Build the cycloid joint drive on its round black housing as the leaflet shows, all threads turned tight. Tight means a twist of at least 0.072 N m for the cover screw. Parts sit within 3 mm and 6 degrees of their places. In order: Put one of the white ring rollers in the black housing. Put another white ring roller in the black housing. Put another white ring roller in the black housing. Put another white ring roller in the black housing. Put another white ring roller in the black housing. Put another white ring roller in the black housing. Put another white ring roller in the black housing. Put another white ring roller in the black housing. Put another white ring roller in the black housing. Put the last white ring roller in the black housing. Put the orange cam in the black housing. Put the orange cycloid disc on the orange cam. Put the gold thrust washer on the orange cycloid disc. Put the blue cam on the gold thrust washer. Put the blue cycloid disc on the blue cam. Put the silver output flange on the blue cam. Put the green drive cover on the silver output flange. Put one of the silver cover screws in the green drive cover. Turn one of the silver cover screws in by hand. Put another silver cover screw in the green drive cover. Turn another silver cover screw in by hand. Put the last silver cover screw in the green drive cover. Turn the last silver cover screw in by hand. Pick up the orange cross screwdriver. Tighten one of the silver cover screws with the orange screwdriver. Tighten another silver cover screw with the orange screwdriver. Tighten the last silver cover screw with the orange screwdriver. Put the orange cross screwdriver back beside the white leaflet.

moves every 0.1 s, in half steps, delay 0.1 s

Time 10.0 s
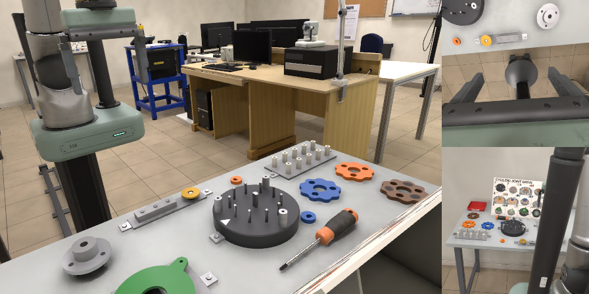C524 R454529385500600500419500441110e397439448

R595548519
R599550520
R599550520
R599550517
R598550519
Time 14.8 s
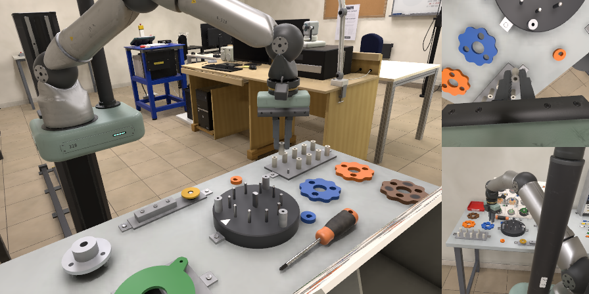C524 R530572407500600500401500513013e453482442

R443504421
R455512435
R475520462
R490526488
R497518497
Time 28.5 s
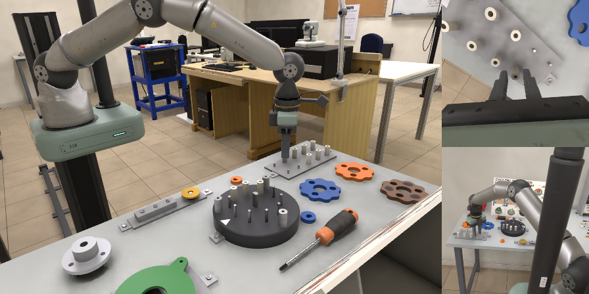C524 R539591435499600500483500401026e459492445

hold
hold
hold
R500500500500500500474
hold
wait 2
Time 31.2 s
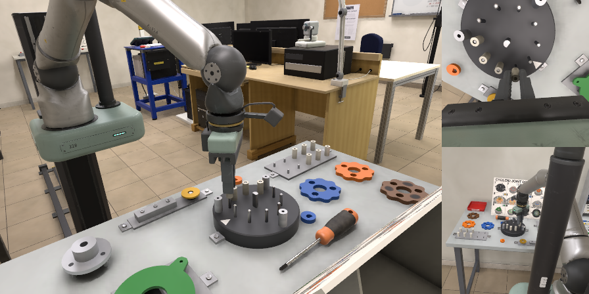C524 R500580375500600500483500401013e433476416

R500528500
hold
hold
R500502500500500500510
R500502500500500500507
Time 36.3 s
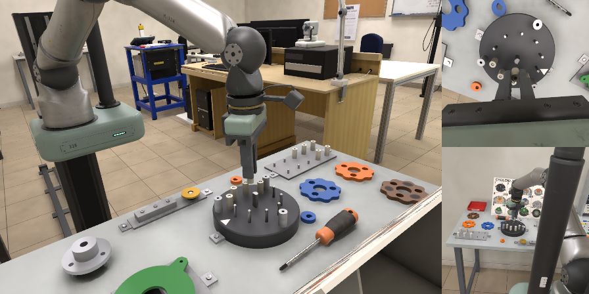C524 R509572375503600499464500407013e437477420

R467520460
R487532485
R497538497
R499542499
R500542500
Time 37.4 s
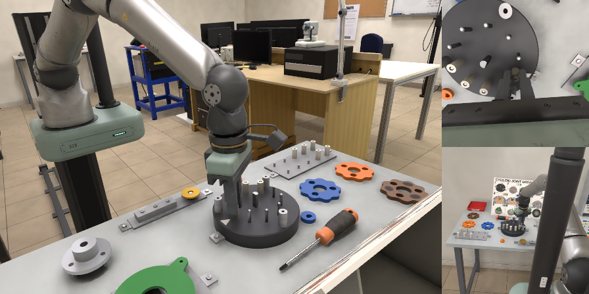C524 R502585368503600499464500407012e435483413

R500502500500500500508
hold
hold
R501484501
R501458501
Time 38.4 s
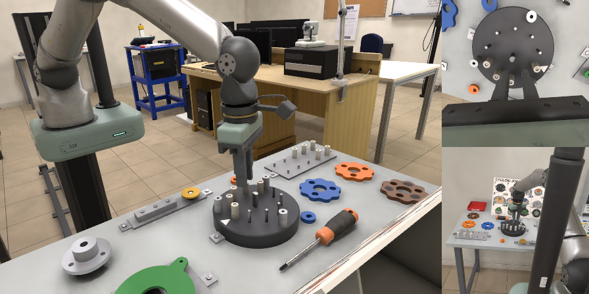C524 R510575380503600499456500410020e438477421

R568500609501526501500
R568500609501524501500
R565502606501524501500
R566500607501524501500
R565500609501524501500
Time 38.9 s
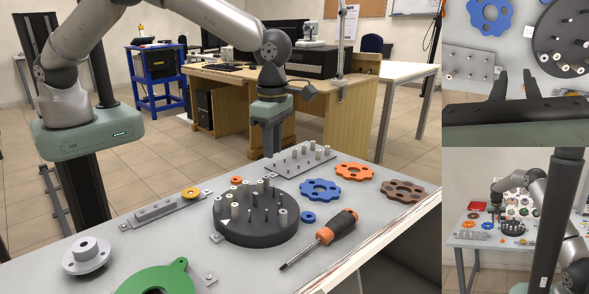C524 R530575412501600500434500425026e452481440

R565504606500524500500
R565512603500526500500
R554534588501520501500
R535566556500510500500
R518574525501504499500
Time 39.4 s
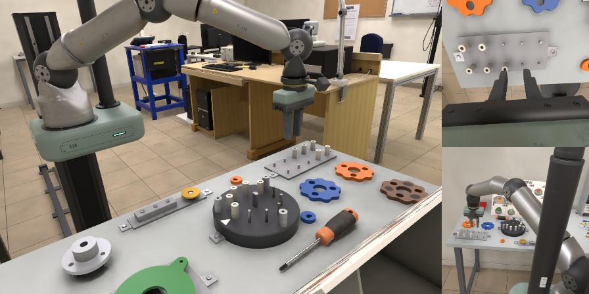C524 R545578437499600500421500439026e461490452

R507556510
R501534501
hold
hold
R500500500
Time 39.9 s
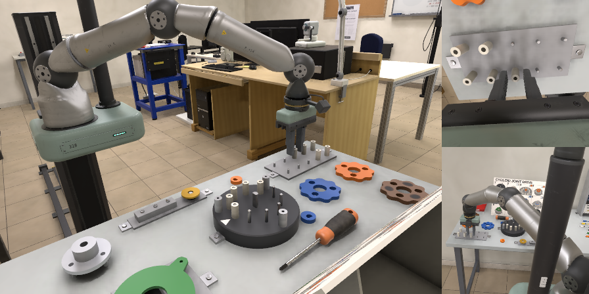C524 R547591441500600501419500441026e464498453

hold
hold
R500500500500500500474
hold
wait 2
R500496500
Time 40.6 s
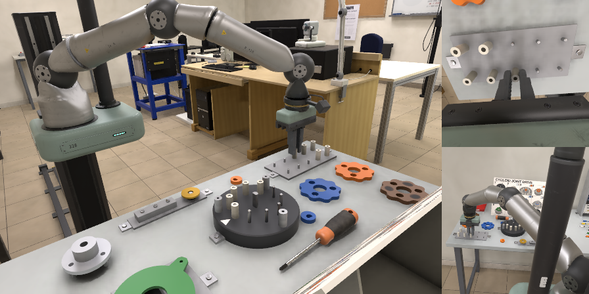C524 R547591441500600501419500441013e464498453

R500472500
R498444496
R488418478
R478412454
R463438423
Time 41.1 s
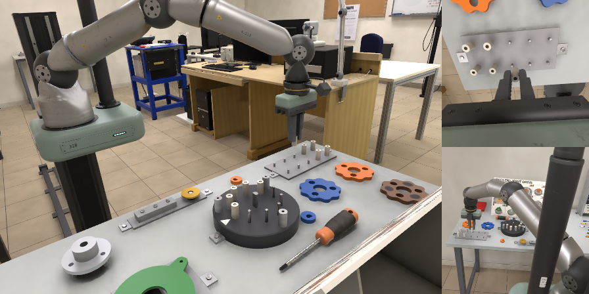C524 R545575436501600501420501441013e460489451

R451476401
R445496390
R444498388
R445500387499500501500
R445500387
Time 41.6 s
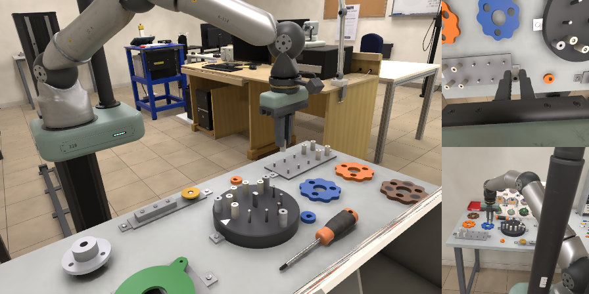C524 R532572409500600501420501441013e453482440

R444502388
R444500388
R445500390
R447502391
R451504398
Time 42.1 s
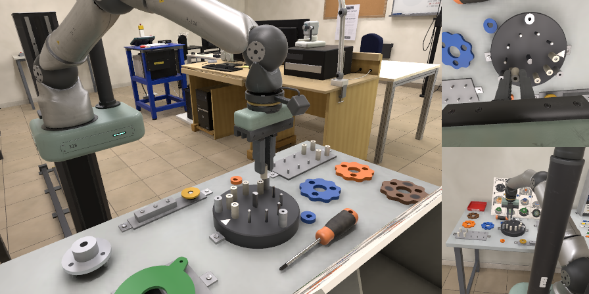C524 R517572379500600500420500441013e445483425

R458508413
R475520448
R490530479
R498540496
R499542499
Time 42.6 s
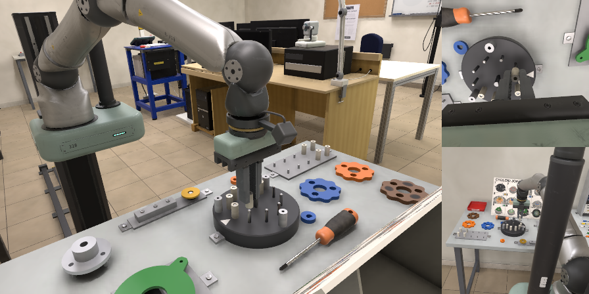C524 R509579363499600500420500441013e442490415

R500540500
R500534500
R500520500
hold
hold
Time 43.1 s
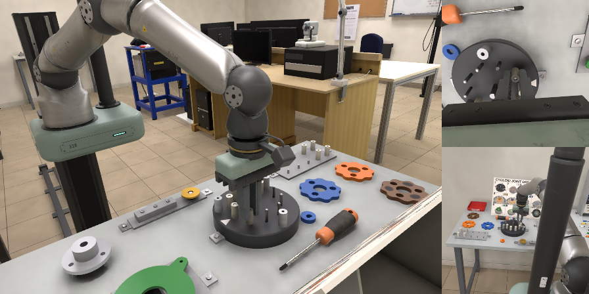C524 R509585363500600500420500441013e443493414

R500502500500500500510
R500502500500500500507
hold
hold
R500486500
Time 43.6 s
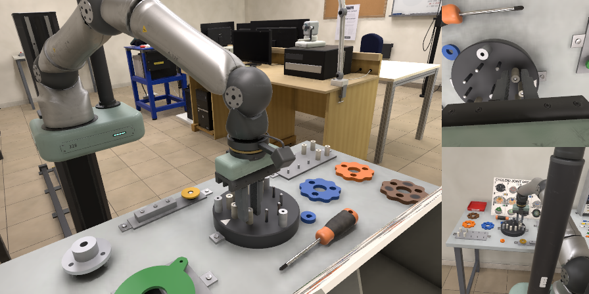C524 R509586363500600500420500441020e443493414

R500462500
R513450518499496499500
R537454551498486496500
R557470579498478496506
R569486590497474494500
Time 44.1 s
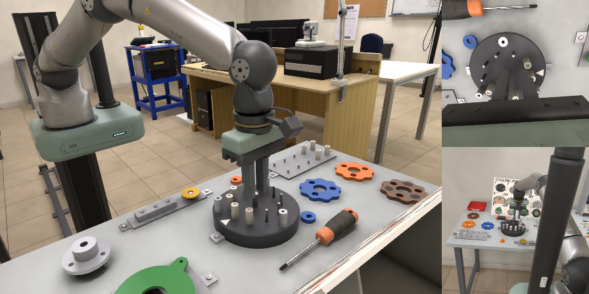C524 R514576370502600499424501435021e443487418

R570498595496472496500
R569500596496470496500
R570500597497472494500
R570500595497472494500
R570500595497472494500
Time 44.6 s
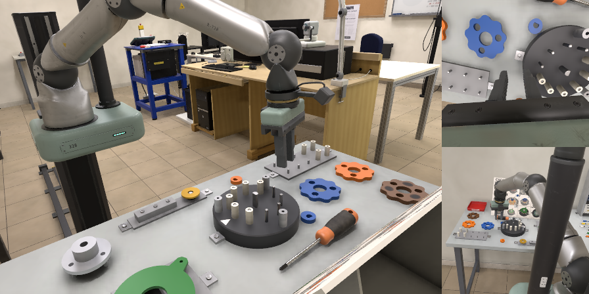C524 R533575397507600497444501417026e450486430

R572500596497472494500
R572500596497472494500
R570500595497472494500
R567508595497472494500
R567520592497470494500
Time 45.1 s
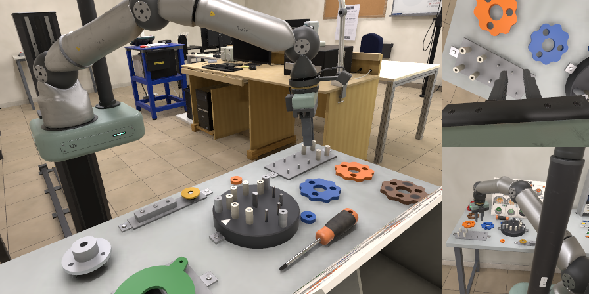C524 R555575425513599497471501404026e461495445

R554540574498476496500
R531564543
R513568518
R506552506499500499500
R501530501
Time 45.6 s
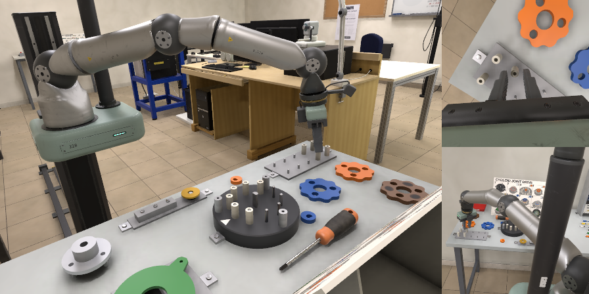C524 R563589437515599498481500402026e467508450

R500512500
hold
hold
R499500499500500500474
hold
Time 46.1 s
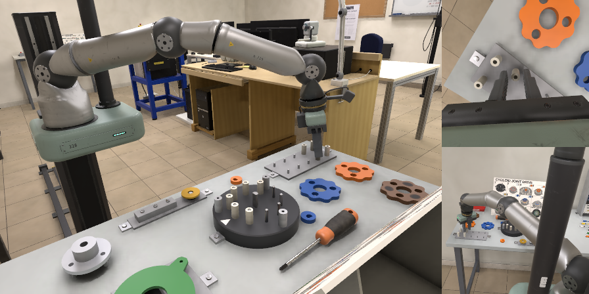C524 R563591437515599497481500402020e467510451

hold
hold
R501496501
R501472501
R498444496
R487418479
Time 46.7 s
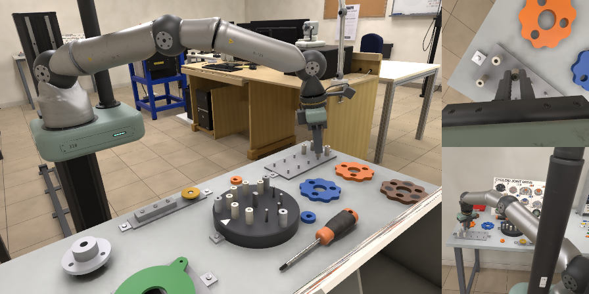C524 R563585436515599497481500402013e466507451

R473412455
R456438427
R441476405e458444437
R434494395
R432498394
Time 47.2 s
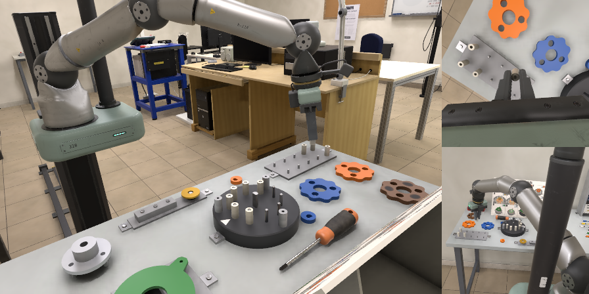C524 R552572418515599497481500402013e459492442

R434500395
R434500393
R435500394
R435500394
R434502395
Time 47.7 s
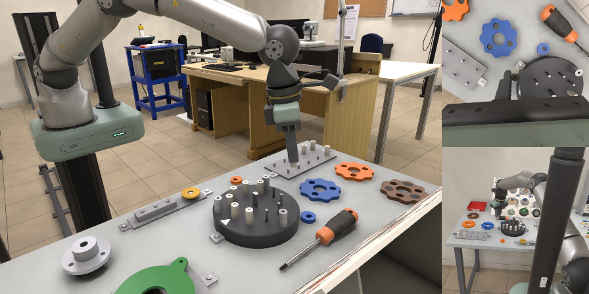C524 R532572386515599497481500402013e445484423

R435502397
R441502405
R449508418
R468520450
R487532479
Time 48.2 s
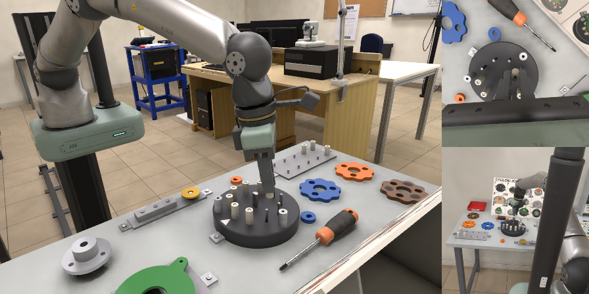C524 R517574364515599497481500402013e437486412

R498538496
R499542499
R500540500
R501534501
R500520500
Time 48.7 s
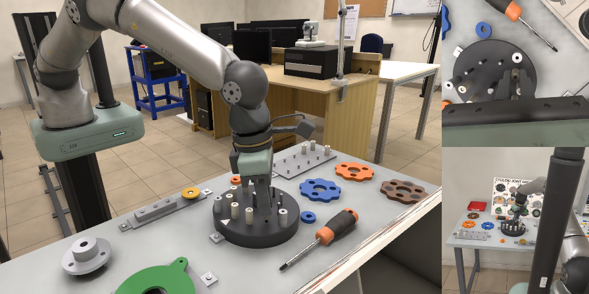C524 R517585363515599497481500402013e438491410

R500506500
hold
hold
R500502500500500500510
R500502500500500500507
hold
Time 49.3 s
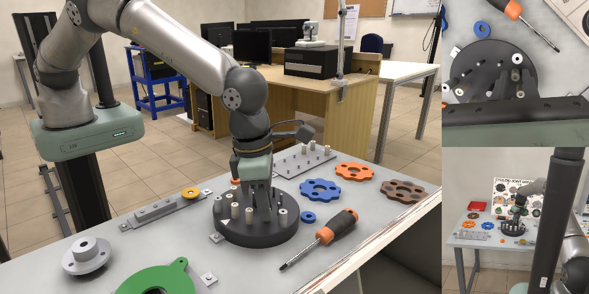C524 R517585363515599497481500402023e438491410

R500500500
R500486500
R501462501
R510448521501506501500
R527456559503514503500
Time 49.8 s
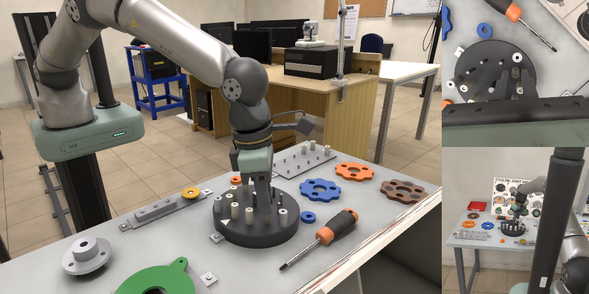C524 R517580363515599497481500402020e438490411

R542472590502522504506
R548488604503526506500
R548498606503528506500
R549500608503528506500
R551498609504528504500
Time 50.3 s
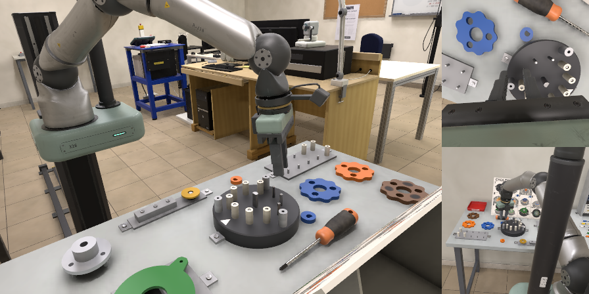C524 R530575392510599497457501410026e447483428

R551500606504528504500
R549500608503528506500
R549500608503528506500
R549500608503526506500
R549500608503526506500
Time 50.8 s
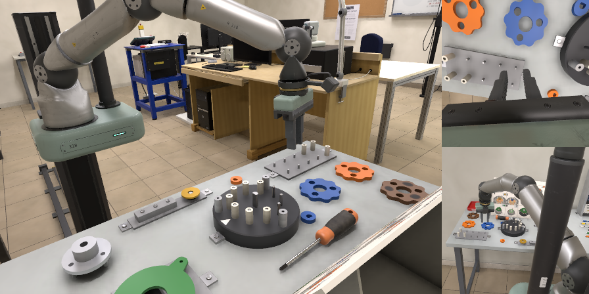C524 R543575419505600498436501423026e456487441

R549508608504528504500
R548520604504532504500
R537540583503524506500
R524564553503510503500
R512568522
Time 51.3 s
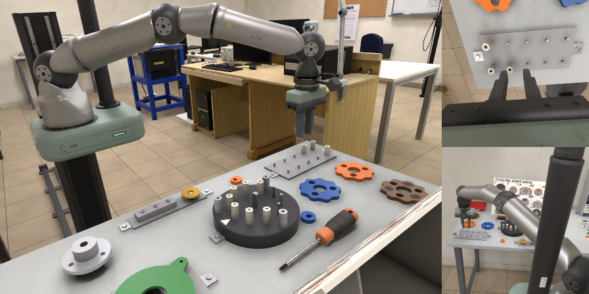C524 R555583446499600500419500441026e467506457

R503552506
R500532503499500499500
hold
hold
hold
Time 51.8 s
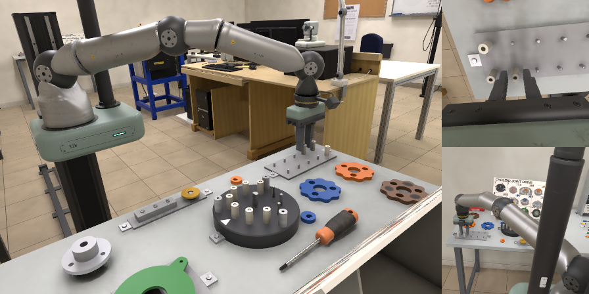C524 R555591447500600500419500441026e468510458

R501500499500500500474
hold
hold
hold
hold
hold
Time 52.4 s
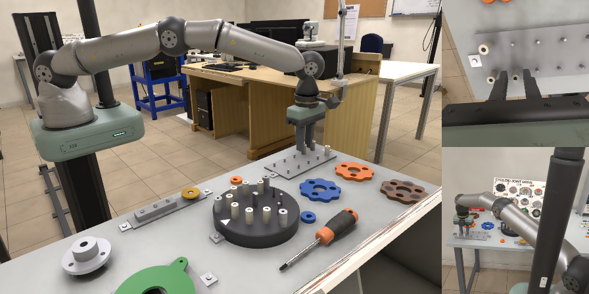C524 R555591447500600500419500441013e468510457

hold
hold
R500486500
R500460500
R494432489
R487412468
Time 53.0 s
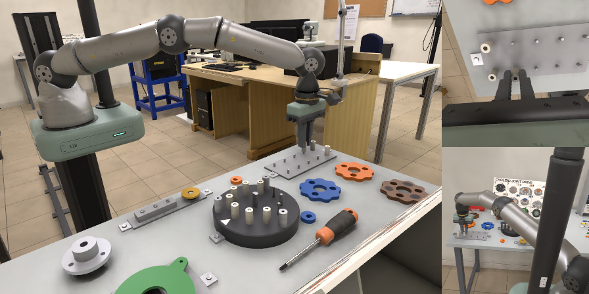C524 R555585446500600500419500441013e467505457

R475422440
R463456409
R455486391
R455498385
R453500387
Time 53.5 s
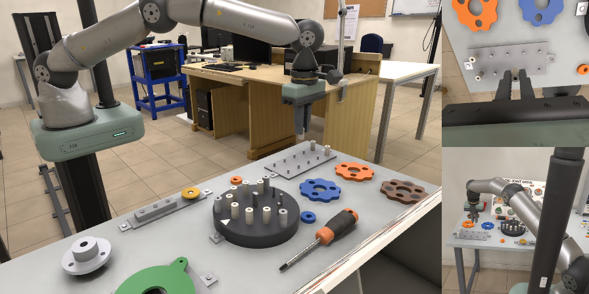C524 R548572428500600500419500441013e461494448

R453500387
R455500385
R453500387
R452500385
R452500385
